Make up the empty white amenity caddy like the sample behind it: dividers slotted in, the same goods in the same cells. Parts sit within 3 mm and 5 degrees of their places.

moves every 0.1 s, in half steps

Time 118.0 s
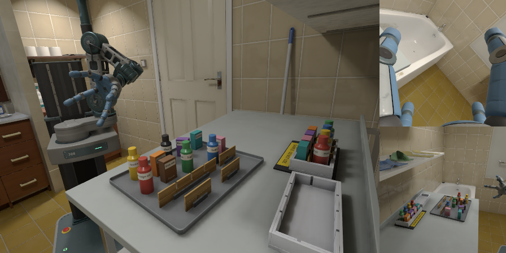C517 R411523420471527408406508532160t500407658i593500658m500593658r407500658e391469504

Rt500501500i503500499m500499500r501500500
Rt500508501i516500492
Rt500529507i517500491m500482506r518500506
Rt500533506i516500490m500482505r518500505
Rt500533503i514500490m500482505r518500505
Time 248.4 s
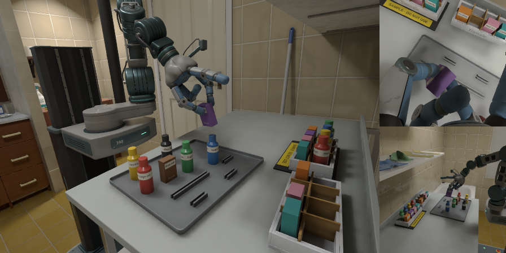C517 R509529392555581478427533440021t500480657i626500636m500520659r524500599e447447464

R564470432497548483500
R569478426498544482500
R574486423498538482500
R575496420497532483500
R574504418498528485500
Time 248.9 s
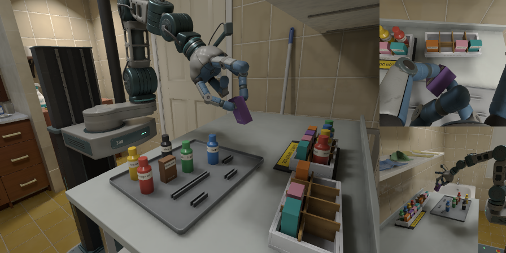C517 R529522370552572454415546474021t500480657i626500636m500520659r524500599e454447452

R572516419501532490500
R573528421502536496500
R568542431506540506500e592542440
R558552442510542512500e601556444
R546558457516544518500
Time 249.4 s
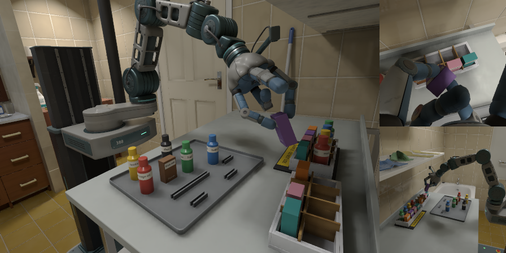C517 R545529352538573444412547502021t500480657i626500636m500520659r524500599e476456435

R535560466520542521500
R531562474521540522500
R527560476521536522500
R523554481519530519500
R517544485515522512500
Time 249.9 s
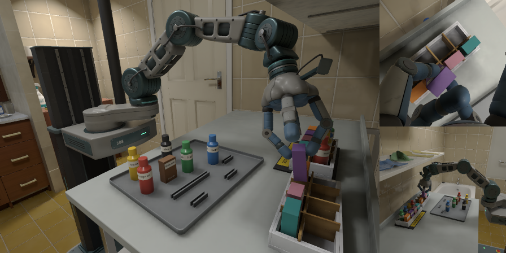C517 R553544344503587451413526541021t500480657i626500636m500520659r524500599e501476418

R508524495509512506500
R502508499
R500500500
hold
hold
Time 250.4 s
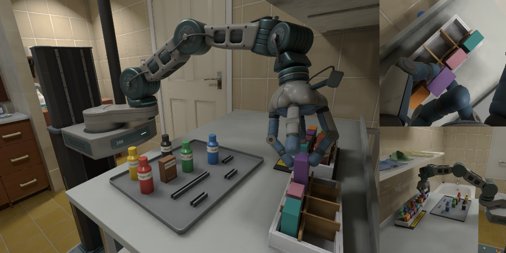C517 R555549343496590456415520549021t500480657i626500636m500520659r524500599e505481414

R502500499502502503500
R503504498504502507500
R505516497507504507500
R502526499507504507500e517536456
R498536501e506516475
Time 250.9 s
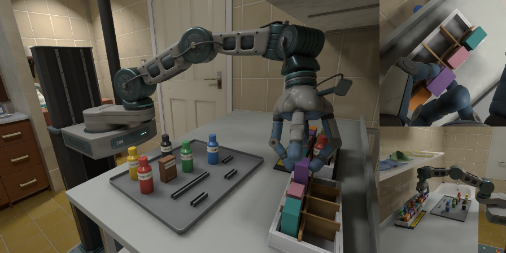C517 R555552343490591460416514552021t500480657i626500636m500520659r524500599e509488407

R497544499e499498498
R501538506501500502500e500500504
R502528503500500500500
R500516496
R500504500
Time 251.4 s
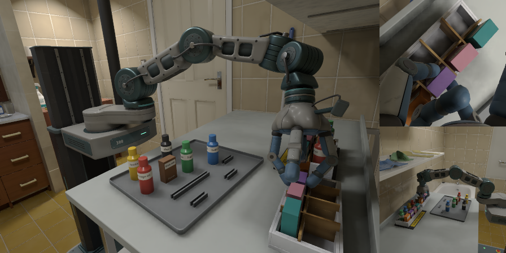C517 R555560343489591461416513553020t500480656i626500636m500520659r524500599e508488407

hold
hold
Rt500495500m500503500
Rt500496499
Rt500496499
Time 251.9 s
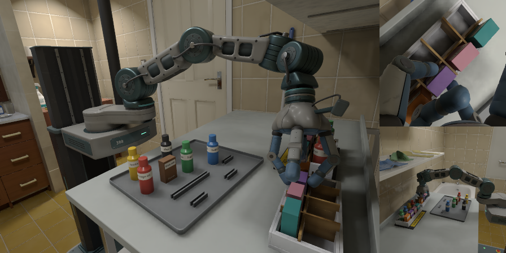C517 R555561343489591461416513553026t500477656i626500636m500522659r524500599e508488407

Rt500497500m500503500
Rt500498501m500503500
hold
Rt500499501m500503499
hold
Rm500501499
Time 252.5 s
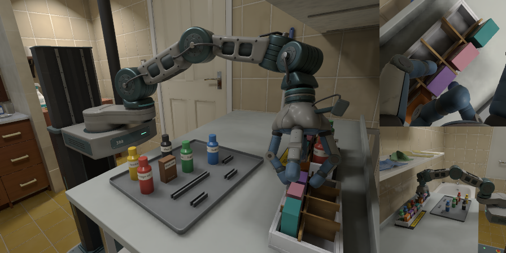C517 R555560343489591461416513553033t500474657i626500636m500526658r524500599e508487407

hold
hold
R495466503
R490436506498498501500
R471438518497492502500
R454462531496488505500
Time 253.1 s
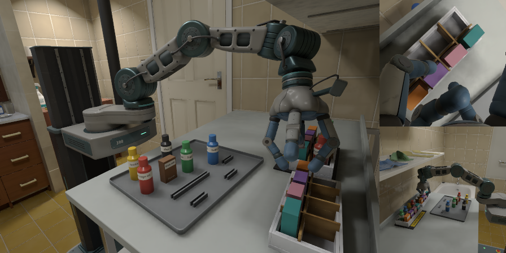C517 R552551344490591459414513550033t500474657i626500636m500526657r524500599e506481410

R443474545496486505500
R431480552494484506500
R417488559493482507500
R409490566493480507500
R406490568491480508500
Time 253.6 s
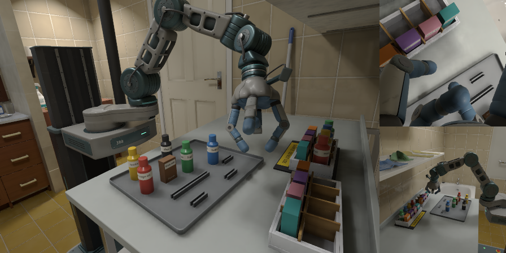C517 R534546359493588452407511535033t500474657i626500636m500526657r524500599e488459427

R405492567492480510500
R408492567493480511500
R407492566491482513500
R407492566490482511500
R408494565490484511500
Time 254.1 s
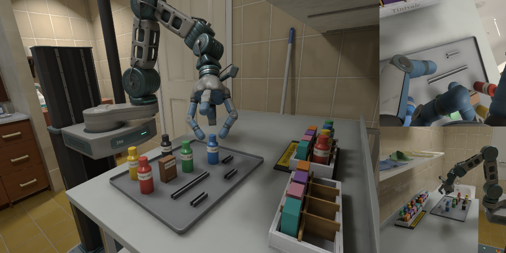C517 R510543376496582443402506516033t500474657i626500636m500526657r524500599e466449445

R412498562491484513500e430490572
R431514548495488510500e457498560
R453526534495494508500e486500535
R478524514498498504500e503500512
R493510504
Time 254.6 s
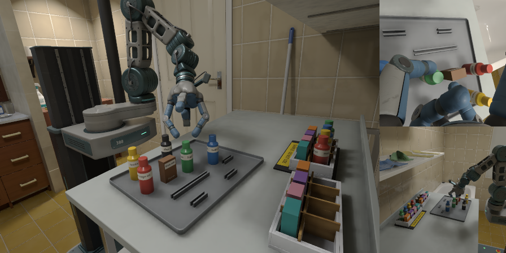C517 R494547387496579438400500506033t500474657i626500636m500526657r524500599e457447457

hold
R500500500
R502502499
R502516499
R502534499
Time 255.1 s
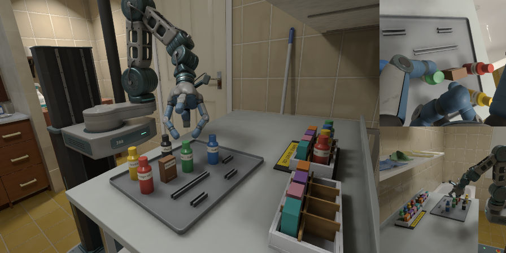C517 R494548387496579439400500507033t500474657i626500636m500526657r524500599e458448457

R499536498e530510495
R500528500
R498514501
hold
hold
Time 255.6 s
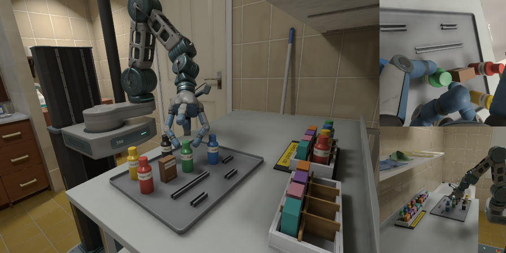C517 R494554387496579439400500507033t500474657i626500636m500526657r524500599e463449456

hold
Rt500506500m500492500
R500500500
Rm500493500
hold
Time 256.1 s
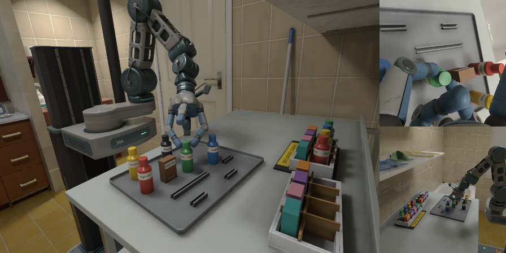C517 R494554387496579439400500507021t500479657i626500636m500520658r524500599e463449456

Rm500498500
Rt500501501m500497500
Rt500502500m500496499
Rt500503501m500495499
Rt500503500m500495498
Rt500503499
Rt500503497m500495497
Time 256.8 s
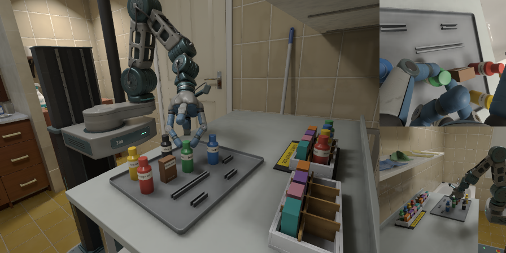C517 R494554387496579439400500507019t500480658i626500636m500518658r524500599e463449456

Rt500503496m500495496
R500498500t500502496
R505480497499498498500
R512462490496492498500e472496520
R533454474490480492500e474498519
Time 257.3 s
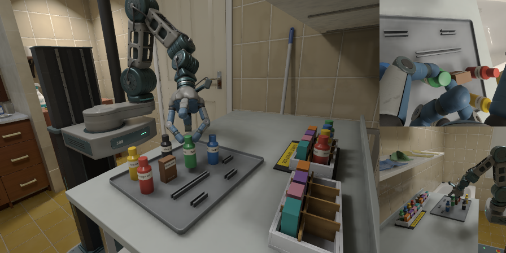C517 R496550386498578438400501504019t500480655i626500636m500518656r524500599e460449457

R556456458484468486500e483498506
R574464444483464485500e496498486
R581472440484464486500e511502472
R587474439485468488500
R588474440486474490500
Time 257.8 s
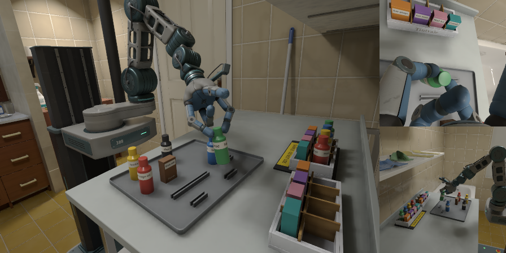C517 R517540371528567431405511472019t500480655i626500636m500518656r524500599e460449453

R590476441490478492500
R590478441491480494500
R590478441491482494500
R592478443493484493500
R593478444495484496500
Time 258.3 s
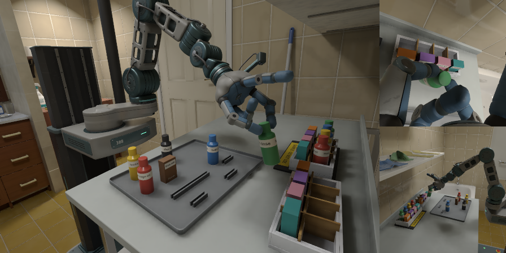C517 R539535357541561432410512457019t500480655i626500636m500518656r524500599e471452440

R595482445496486498500
R597488448500488500500
R598498457506488506500
R590516481515492517500
R575536507521498527500
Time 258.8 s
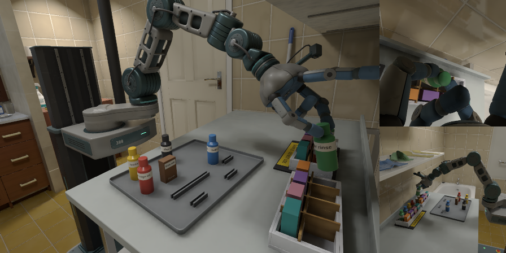C517 R565534345542568440414508449019t500480655i626500636m500518656r524500599e485460426

R553544521521500527500
R532540520515500521500
R512522511509500511500
R504508507
hold
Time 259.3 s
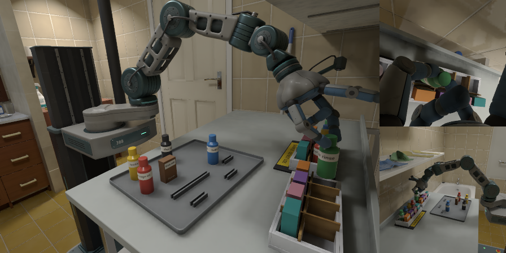C517 R571541349532579448414502450019t500480655i626500636m500518656r524500599e495467422

hold
hold
hold
R501506497495500503500
R502516496491500508500
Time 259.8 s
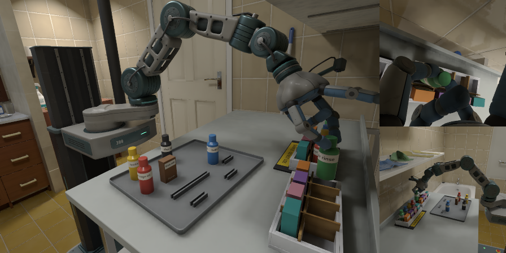C517 R571542349531578446414500450019t500480655i626500636m500518656r524500599e495467422

R502536499
R500550500
R499550498
R500540500
R500520500
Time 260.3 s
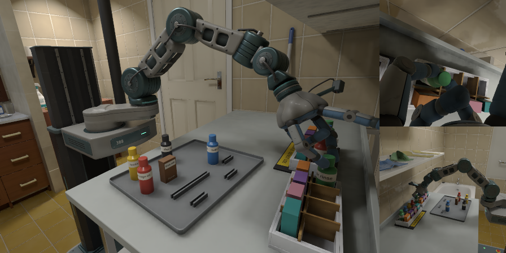C517 R572554349530578445414497450019t500480655i626500636m500518656r524500599e499472421

R498506501
hold
hold
Rt500497500m500507499
Rt500495500
Rt500494500m500507499
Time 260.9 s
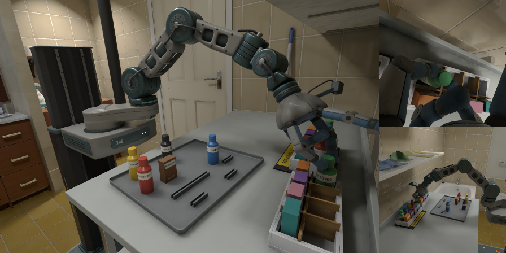C517 R571554349530578445414497450025t500477655i626500636m500522656r524500599e499472421

Rt500497501m500507501
Rm500503502
Rt500500502
hold
hold
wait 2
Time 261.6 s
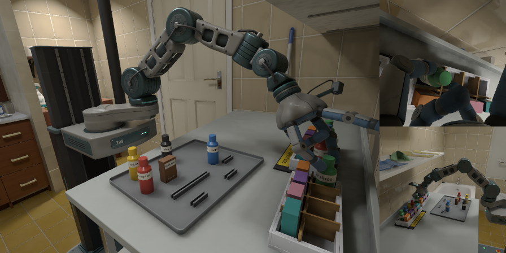C517 R571554349530578445414497450033t500474657i626500636m500527657r524500599e499472421

R497468502
R489438509
R463440531
R435464555500502500500
R421486566502504499500
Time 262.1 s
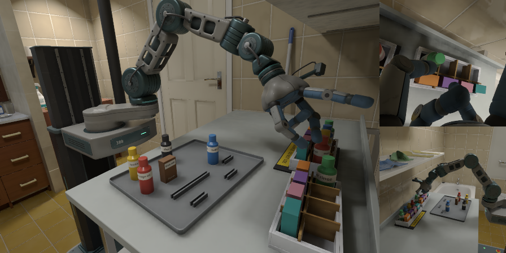C517 R562543357530578444413498450033t500474657i626500636m500527657r524500599e491463428

R418498568
R416506569
R417506571501504502500
R417506571e440474563
R416506569503504501500
